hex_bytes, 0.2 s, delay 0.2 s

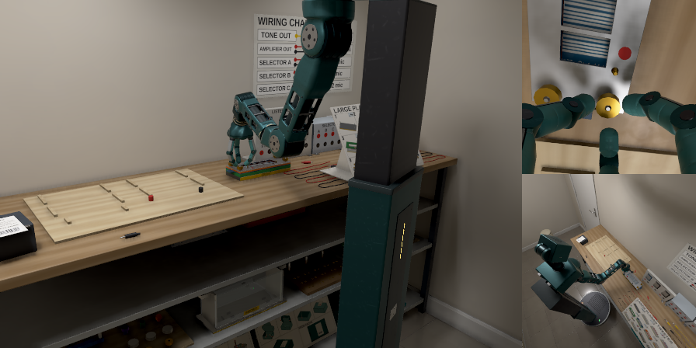R -71 431 1560, 0 100 0, 29 0 -96, 30, tips 0 -23 153, 20 11 153, -21 12 153. Base. Camera 503, 1 29 96, 100 -2 0

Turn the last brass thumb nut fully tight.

8007FB80B800800800CAF800800800800800800800800800800800800
